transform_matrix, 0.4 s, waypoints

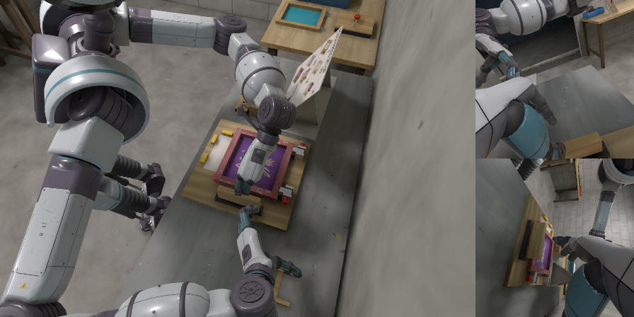R 379 -593 215, 76 17 -63, -21 98 0, 119, tips 21 -37 138, 30 151 138, 6 152 139. L 371 -378 167, -20 8 -98, 58 81 -5, 18, tips 21 -31 153, 23 -85 154, 9 -54 92. Base. Camera 184 -818 997, 21 53 -82, 93 -37 0
right matrix: -0.619 -0.214 0.755 0.379 -0.132 0.977 0.168 -0.593 -0.774 0.004 -0.633 0.215; gripper: 0.119; thumb: 0.021 -0.037 0.138; index: 0.030 0.151 0.138; middle: 0.006 0.152 0.139
left matrix: -0.786 0.583 -0.205 0.371 0.580 0.811 0.082 -0.378 0.214 -0.054 -0.975 0.167; gripper: 0.018; thumb: 0.021 -0.031 0.153; index: 0.023 -0.085 0.154; middle: 0.009 -0.054 0.092
base: 0.000 0.000 0.000

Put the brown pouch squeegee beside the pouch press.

right matrix: -0.620 -0.214 0.755 0.379 -0.133 0.977 0.168 -0.592 -0.773 0.004 -0.634 0.214; index: 0.030 0.152 0.138
left matrix: -0.785 0.583 -0.208 0.370 0.579 0.811 0.084 -0.378 0.218 -0.054 -0.975 0.203; index: 0.022 -0.086 0.154
